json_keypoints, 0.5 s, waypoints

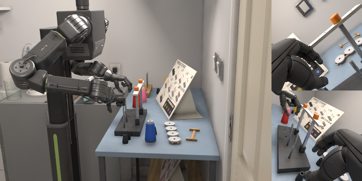R 247 -275 1034, -10 45 -88, 57 75 32, 40, tips 13 13 105, 20 65 106, 5 66 105, -8 34 55, -18 33 50. L 248 13 1027, 43 -9 -90, -90 4 -44, 24, tips 12 -21 105, 20 -58 105, 5 -58 105, -8 -33 55, -18 -32 50. Base. Camera 522 -1547 1449, -14 96 -25, 99 13 -3
{"right": {"points": [259.1, -329.6, 1140.3, 229.6, -297.5, 1024.6, 263.8, -252.4, 1043.8], "thumb": [12.5, 13.2, 104.6], "index": [19.8, 65.1, 105.7], "middle": [5.2, 66.0, 105.4], "ring": [-8.3, 34.3, 55.1], "little": [-18.0, 32.5, 50.1]}, "left": {"points": [196.7, 23.9, 1135.0, 228.5, 14.0, 1017.6, 268.5, 12.1, 1037.0], "thumb": [12.3, -20.5, 105.0], "index": [20.3, -57.6, 105.5], "middle": [4.7, -57.6, 105.5], "ring": [-8.0, -33.3, 54.9], "little": [-17.9, -32.4, 49.6]}, "base": [0.0, 0.0, 0.000]}

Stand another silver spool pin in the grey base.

{"right": {"points": [259.0, -328.9, 1140.5, 229.5, -297.1, 1024.7, 263.8, -251.7, 1044.0], "thumb": [12.5, 13.0, 104.5], "index": [19.8, 65.2, 105.7], "ring": [-8.4, 34.4, 54.4], "little": [-17.8, 32.5, 50.1]}, "left": {"points": [214.4, 238.1, 1087.6, 267.3, 213.8, 980.3, 302.8, 226.0, 1004.3], "thumb": [12.4, -20.4, 105.0], "index": [20.3, -57.6, 105.7], "middle": [4.7, -57.7, 105.4], "little": [-17.6, -32.5, 49.0]}, "base": [-0.2, 0.0, 0.000]}
